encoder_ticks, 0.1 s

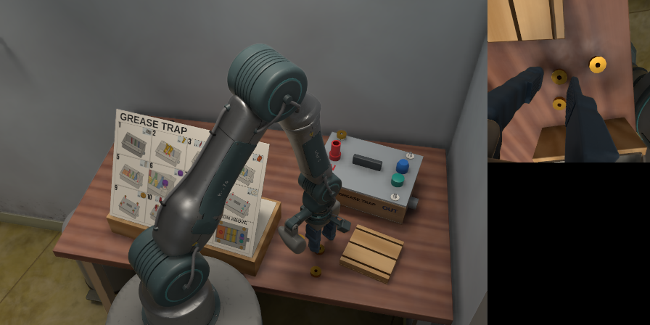R joints 67 32 132 1 15 -97, 187 -361 47, 0 0 -100, -49 87 -1, 40. Torso joints 249. Base. Camera -573 -78 1197, 69 -10 -72, -20 -98 -6
2807,2417,3548,2056,2223,944,40,249,0,0,2048

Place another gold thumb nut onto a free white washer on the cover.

2801,2460,3543,2029,2185,982,40,248,0,0,2048
